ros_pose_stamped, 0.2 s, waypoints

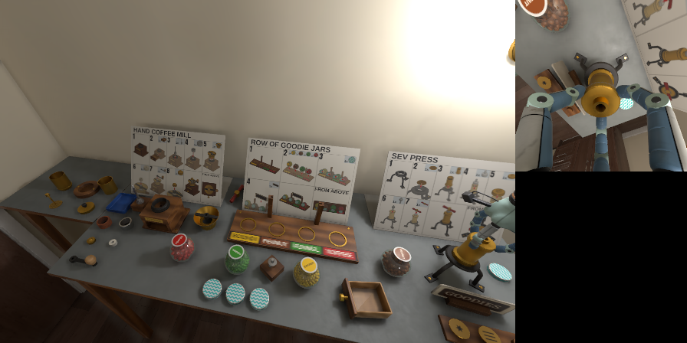R 509 -323 174, -1 0 -100, 51 -86 0, 51, tips 0 -34 146, 29 17 146, -28 17 146. Base. Camera 56 226 707, 76 15 -64, 19 -98 0
pose: {position: {x: 0.5090, y: -0.3227, z: 0.1744}, orientation: {x: -0.964, y: -0.265, z: 0.004, w: 0.000}}
gripper: {position: 0.0511}
thumb: {thumb_x: 0.0000, thumb_y: -0.0343, thumb_z: 0.1460}
index: {index_x: 0.0289, index_y: 0.0170, index_z: 0.1462}
middle: {middle_x: -0.0281, middle_y: 0.0169, middle_z: 0.1458}
base: {forward: 0.0000, left: 0.0000, turn_left: 0.000}

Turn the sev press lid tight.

pose: {position: {x: 0.5089, y: -0.3217, z: 0.1746}, orientation: {x: -1.000, y: -0.030, z: 0.004, w: 0.002}}
gripper: {position: 0.0365}
thumb: {thumb_x: 0.0000, thumb_y: -0.0136, thumb_z: 0.1385}
index: {index_x: 0.0024, index_y: 0.0006, index_z: 0.1336}
middle: {middle_x: -0.0028, middle_y: 0.0015, middle_z: 0.1343}
base: {forward: -0.0001, left: -0.0001, turn_left: 0.000}
